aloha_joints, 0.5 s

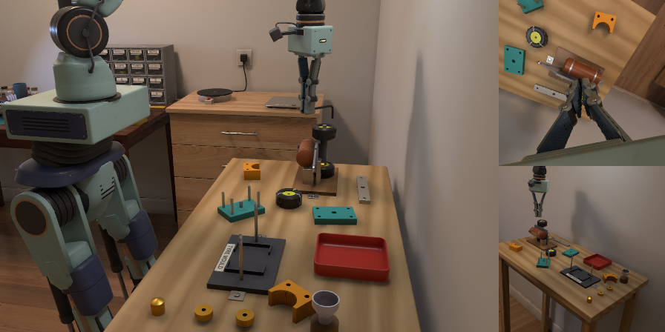R joints -47 37 -40 97 28 57 132, 517 152 190, 0 0 -100, -69 73 0, 3. Torso joints 442. Base. Camera 664 -919 430, -25 91 -34, 97 26 -1
[-0.813, 0.647, -0.707, 1.695, 0.493, 0.987, 2.310, 0.02, 0.442, 0.000, 0.000, 0.000]

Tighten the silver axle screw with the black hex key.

[-0.683, 0.628, -0.478, 1.620, 0.340, 0.978, 1.440, 0.00, 0.441, 0.000, 0.000, 0.000]
